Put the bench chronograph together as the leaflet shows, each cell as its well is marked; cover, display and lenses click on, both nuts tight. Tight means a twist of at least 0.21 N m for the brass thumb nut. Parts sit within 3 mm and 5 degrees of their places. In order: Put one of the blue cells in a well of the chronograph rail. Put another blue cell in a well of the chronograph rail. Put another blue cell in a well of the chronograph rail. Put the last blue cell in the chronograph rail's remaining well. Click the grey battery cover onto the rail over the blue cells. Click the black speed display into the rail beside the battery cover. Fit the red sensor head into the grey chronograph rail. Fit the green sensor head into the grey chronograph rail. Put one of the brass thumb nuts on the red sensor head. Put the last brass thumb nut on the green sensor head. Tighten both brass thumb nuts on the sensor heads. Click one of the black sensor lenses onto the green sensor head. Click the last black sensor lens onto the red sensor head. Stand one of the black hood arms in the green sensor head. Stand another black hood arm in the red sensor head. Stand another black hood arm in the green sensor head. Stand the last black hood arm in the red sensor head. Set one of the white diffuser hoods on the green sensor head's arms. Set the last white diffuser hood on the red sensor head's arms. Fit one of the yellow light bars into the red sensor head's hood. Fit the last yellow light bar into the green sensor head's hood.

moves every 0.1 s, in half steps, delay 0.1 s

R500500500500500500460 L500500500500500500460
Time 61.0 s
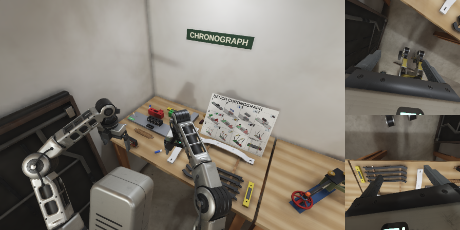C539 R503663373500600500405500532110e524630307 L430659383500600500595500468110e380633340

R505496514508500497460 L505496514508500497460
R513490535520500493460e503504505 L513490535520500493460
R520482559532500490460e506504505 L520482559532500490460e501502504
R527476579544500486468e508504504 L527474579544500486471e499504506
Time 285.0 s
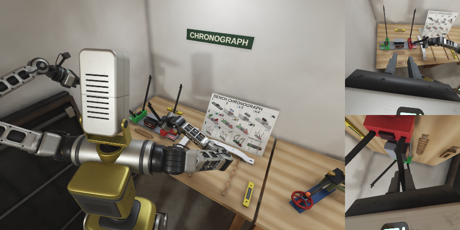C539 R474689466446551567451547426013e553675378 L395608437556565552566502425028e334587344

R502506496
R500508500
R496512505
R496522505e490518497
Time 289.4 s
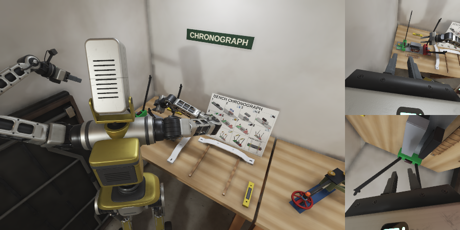C539 R460685499444562555476551418028e549667430 L373607451541565564583502445028e337587346

hold
hold
R525504480496488488530
R553508457491476474500
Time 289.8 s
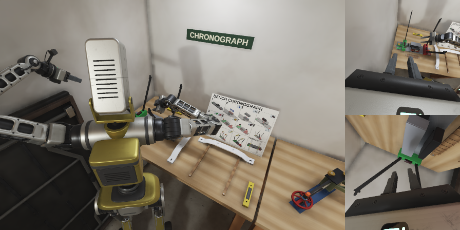C539 R461685498444563554478551417028e549667429 L373608451541565564583502445028e337587346

R581512438487464465500
R598520423484452460500
R606528417478446459500
R607534416478442462500
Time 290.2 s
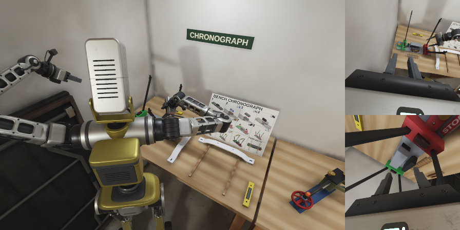C539 R479689484451582531517543411058e559655422 L373608451541565564583502445028e337587346

R606542417476440466500
R603550417474438470500
R601556421471438474500
R593560427470442479500
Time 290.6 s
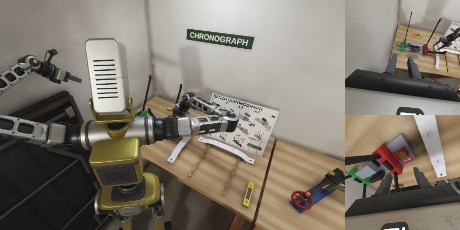C539 R501698467466594496562519424058e564646413 L373608451541565564583502445028e337587346

R574554442474452484500
R553542460480466490500
R527522479489482495500
R507508493496494498500
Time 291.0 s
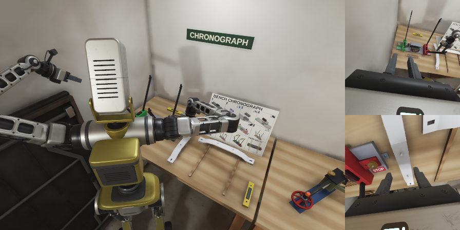C539 R516708456481594472584501445058e564646411 L373608451541565564583502445028e337587346

hold
R500500500
R500502500
R497516495
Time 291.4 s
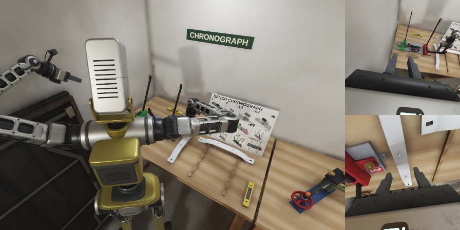C539 R516709455481594471584500446058e564646411 L373608451541565564583502445028e337587346

R495534489
R494544487
R494546487
R494542487
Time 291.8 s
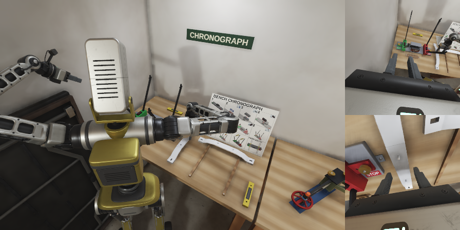C539 R515716453481594471584500446058e564647411 L373608451541565564583502445028e337587346

R495536489
R495520493
R498506497500500500476
R500500500
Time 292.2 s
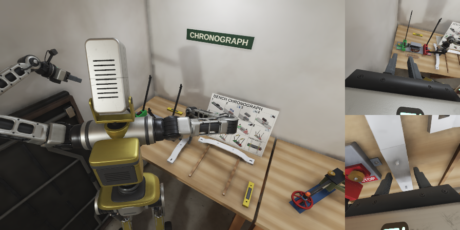C539 R514722451481594471584500446058e564649411 L373608451541565564583502445028e337587346

hold
hold
hold
R500500500502500499493
R500500500502500499504
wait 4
R500472500
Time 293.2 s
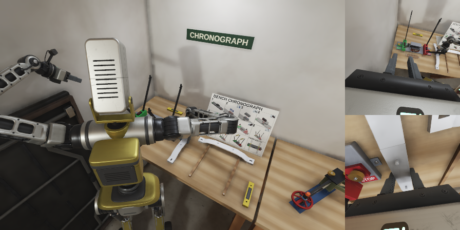C539 R514722451482594471584500446039e564649411 L373608451541565564583502445028e337587346

R498442501503498500500
R491418504517488507500
R480408507533476516500
R470402506541464520500
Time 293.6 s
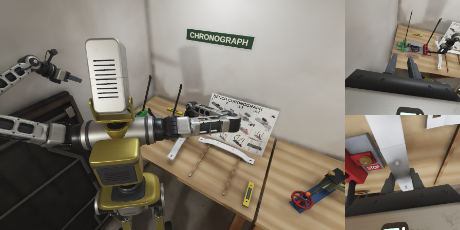C539 R512709452480596479587508452039e565643408 L373608452541565564583502445028e337587346

R463402509544456520500
R456404514546450516500
R454406518545446515500
R452410519543442511500
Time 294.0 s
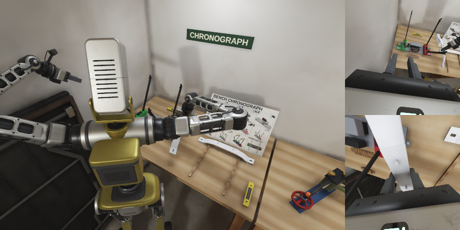C539 R504687454470595503595530491039e567630399 L373608451541565564583502445028e337587346

R451414518540442508500
R446418517538440505500
R442420519540440504500
R439426521541442503500
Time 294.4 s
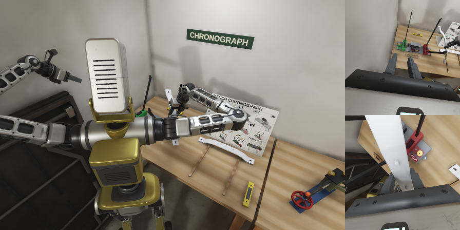C539 R493669458461591516586529542039e567632401 L373608451541565564583502445028e337587346

R436428521541442503500e477552588
R433432523542442500500e466546598
R429434528543444499500e454536604
R424438535545446497500e441524606
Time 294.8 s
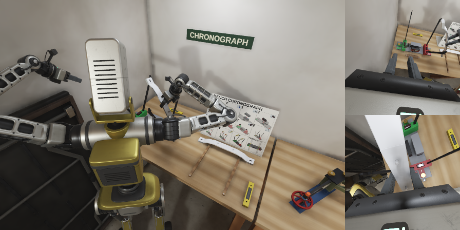C539 R479653463452584525558509581039e562643419 L373608451541565564583502445028e337587346

R419442541547448494500
R411446551549452490500
R408450561550456484500
R408458571550460477500
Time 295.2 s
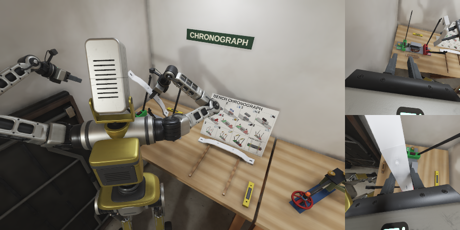C539 R460641473446577533522475594039e546646442 L373608451541565564583502445028e337587346

R412468580547464469500
R419480590541468458500
R429490597533470450500
R446498600523472442500
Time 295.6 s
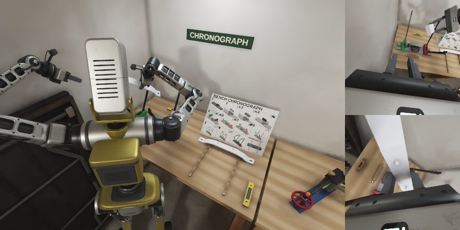C539 R442635491457578545485445582039e525638458 L373608451541565564583502445028e337587346

R463502600515472438500
R484506595505470438500
R504508585495470437500
R528508574486470439500
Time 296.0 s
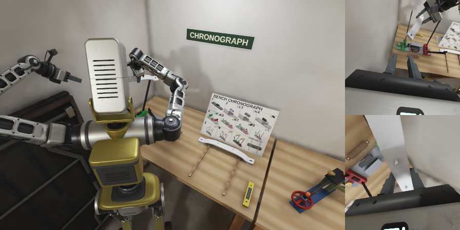C539 R435635511486589544443456570039e503624464 L373608451541565564583502445028e337587346

R545508559480470441500
R552508539478472452500
R549508524481476462500
R534506513488486479500
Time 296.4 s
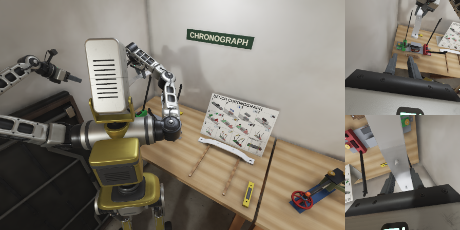C539 R443636522514594531418493557039e486614462 L373608451541565564583502445028e337587346

hold
hold
R500500500
R497500500
R479502495
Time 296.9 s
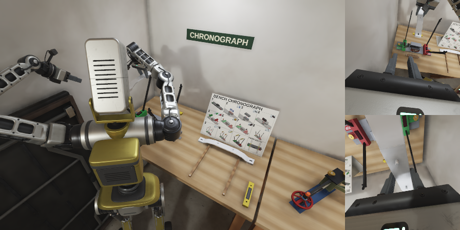C539 R446637523518594528416500554039e484613461 L373608451541565564583502445028e337587346

R459502490498500501500
R442502485498498501500
R433502482498498501500
R441502483498500501500
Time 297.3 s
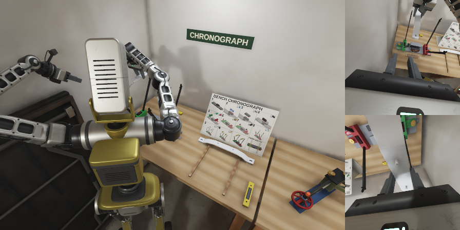C539 R438637521518594528416500554039e477613460 L373608451541565564583502445028e337587346

R456502490498500501500
R477502495
R493504497498500501500
R500512500497500502500
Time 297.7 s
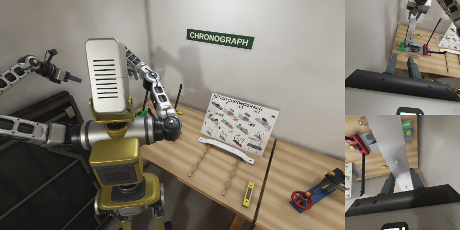C539 R429638518517595527416500554039e466612456 L373608451541565564583502445028e337587346

R500520500497500502500
R499516498
R498506494498500501500
R495502489
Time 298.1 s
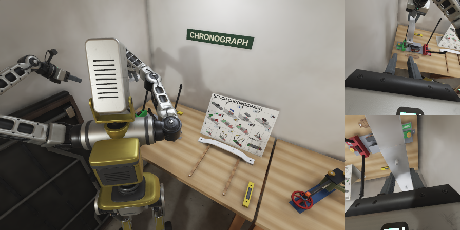C539 R428641518516595525416500554039e468614457 L373608452541565564583502445028e337587346

R494502487502500499500
R495508493505500497500
R499512498507500495500
R500514500
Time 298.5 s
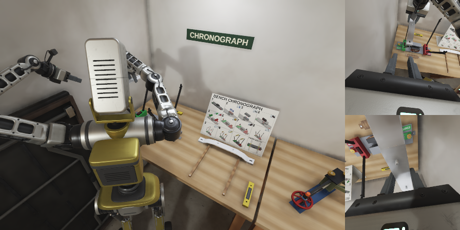C539 R427642516517595526416500554039e470615458 L373608451541565564583502445028e337587346

R501512502502500499500
R503510505
R505508507500502500500
R502504503500502500500
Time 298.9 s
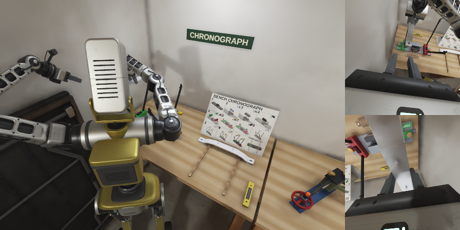C539 R428645517518594528416500554039e471616459 L373608451541565564583502445028e337587346

hold
hold
R500500500
R500500500500500500510
R500500500500500500509
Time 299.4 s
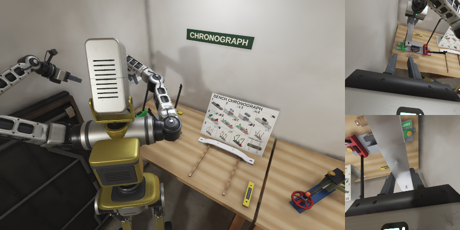C539 R428645517519594529416500554039e471617459 L373608451541565564583502445028e337587346

hold
hold
R500496500
R499474498
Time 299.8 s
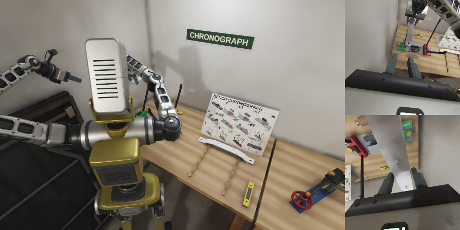C539 R428645517519594529416500554048e471617459 L373608451541565564583502445028e337587346

R500452497
R523450505500506503500
R552458517499512506510
R585472530500516507500
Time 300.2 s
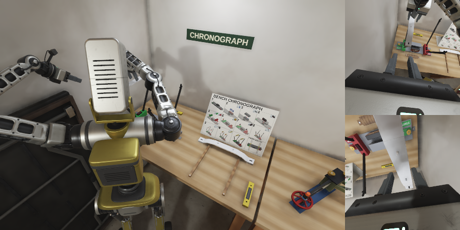C539 R430637517519594528417500556048e469612457 L372608451541565564583502445028e337587346

R607486537499520508500
R616492535500524510500
R617492530500524510500
R618492524499522508500
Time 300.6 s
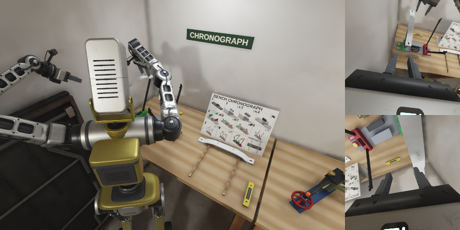C539 R451633525516595525426495568058e483611460 L373608451541565564583502445028e337587346

R619494519499524508500e571510503
R620496510500524507500
R621500505500524507500
R621500497500524507500
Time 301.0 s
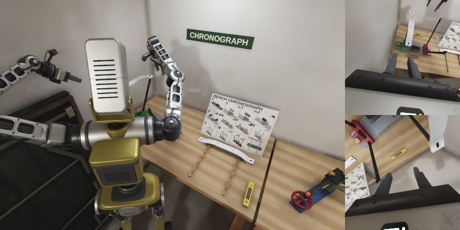C539 R477632529514596522440491579058e500612461 L373608451541565564583502445028e337587346

R621504490497524507500e581500479
R618508480497524507500e588496469
R617512471499522508500e592496464
R614520463499524508500e590508458
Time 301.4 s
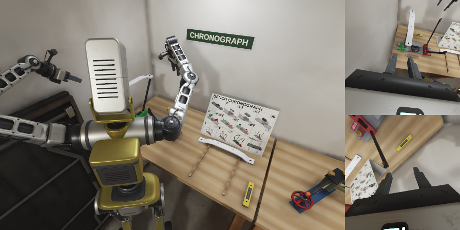C539 R503633527513597519456489589058e519613456 L373608452541565564583502445028e337587346

R609526457497524507500
R603532449497524507500
R600536441497524507500
R594542435497524507500
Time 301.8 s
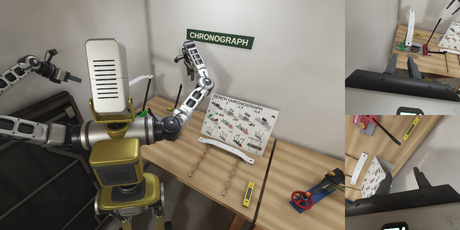C539 R527638517510598516473488596058e538617446 L373608451541565564583502445028e337587346

R586548431496524505500
R580554426496524505500
R575558422497524507500
R568562420497524507500
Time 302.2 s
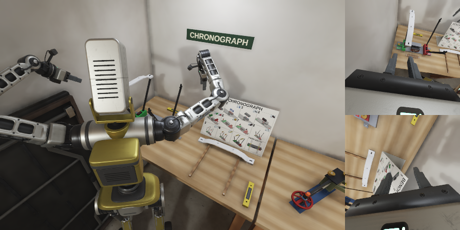C539 R547648502508599512492489599058e554625432 L373608451541565564583502445028e337587346

R562566419496524505500
R555570419496524505500
R550572415496524505500
R546574413496524505500
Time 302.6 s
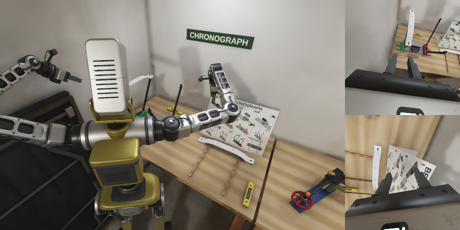C539 R560663484506599509510490599058e564634412 L373608451541565564583502445028e337587346

R543576415496524505500
R538578416496524505500
R533582415495524503500
R530582415495524503500
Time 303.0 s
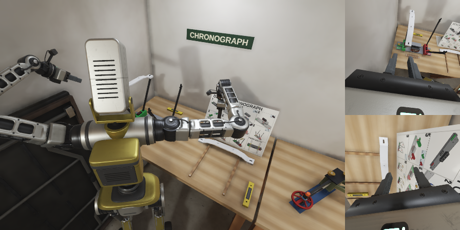C539 R570680466503600506529493596058e568638392 L373608451541565564583502445028e337587346

R527582417495524503500e490510424
R524584419496524505500e487510430
R521580423496522505500e485512437
R516564437497518502500
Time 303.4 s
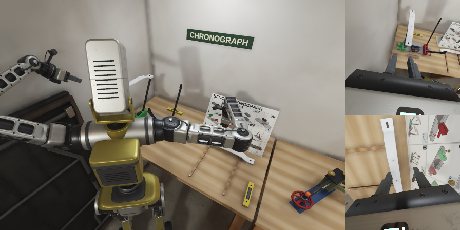C539 R576698447501600502546498589058e566640375 L373608451541565564583502445028e337587346

R509546457498512501500
R505524477497506500500
hold
R500500500
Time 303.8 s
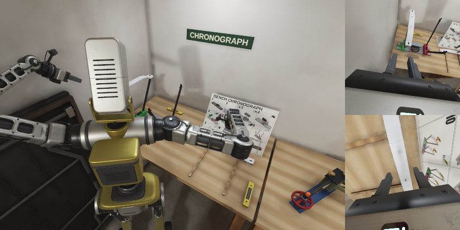C539 R578708437500600500554500584058e564641368 L373608451541565564583502445028e337586346

hold
R500504500
R500518500
R501536502
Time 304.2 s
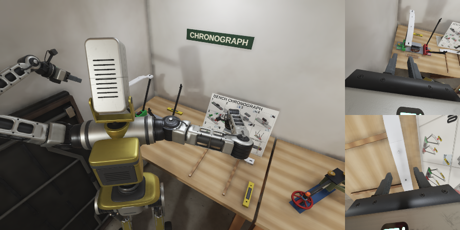C539 R578709437500600500554500584058e564641368 L373608451541565564583502445028e337586346

R501546502
R500548500
R502544499e503508510
R503536500
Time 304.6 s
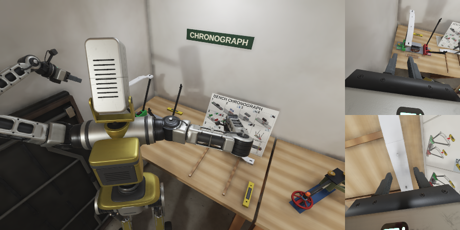C539 R578719437500600500554500584058e565641370 L373608451541565564583502445028e337586346

R501520502
R500506500500500500476
hold
R500500500
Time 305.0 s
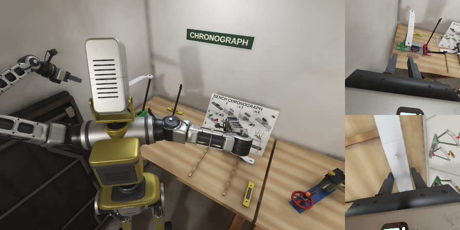C539 R579723437500600500554500584039e565642372 L373608451541565564583502445028e337587346

hold
hold
R500500500500500500493
R500500500500500500504
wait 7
R502500499
hold
hold
hold
R500470500
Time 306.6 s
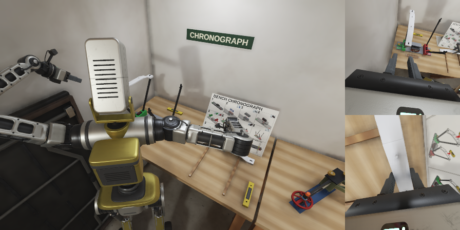C539 R579723437500600500554500584039e565642372 L373608451541565564583502445028e337587346

R496440505501502502500
R486428532501510502500
R474426563502518503500e509504533
R463430586502526503500
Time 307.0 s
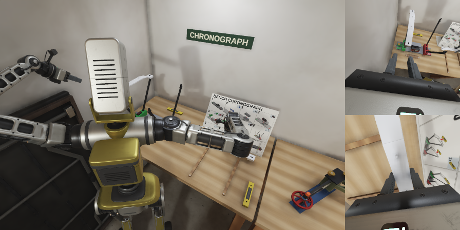C539 R578713440500600501557500582039e565640371 L373608451541565564583502445028e337587346

R454432594502530503500
R446434597502532503500
R440434595503532505500
R436432590503532505500
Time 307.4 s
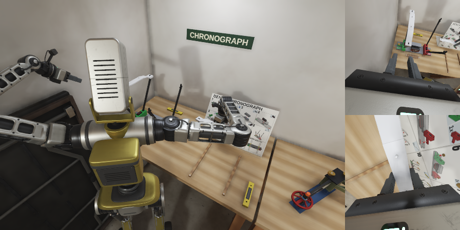C539 R568698459497600503573500568039e567640386 L373608451541565564583502445028e337587346

R433432585502532503500
R429430580502532503500
R424430576502532503500
R419428570504532502500
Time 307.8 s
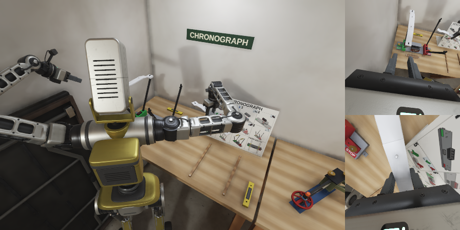C539 R553683478495600505587501548039e566637405 L373608451541565564583502445028e337587346

R418428564503532500500e471468580
R413428557501532502500e467466578
R409426552501534502500e460462575
R405430543501534502500
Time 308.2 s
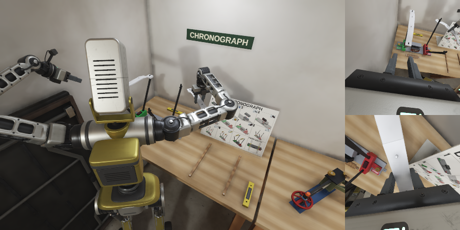C539 R535667492496600508597502526039e560631422 L373608451541565564583502445028e337587346

R402428535503534500500
R398430529504534499500
R395432521504534499500
R392434511503534500500
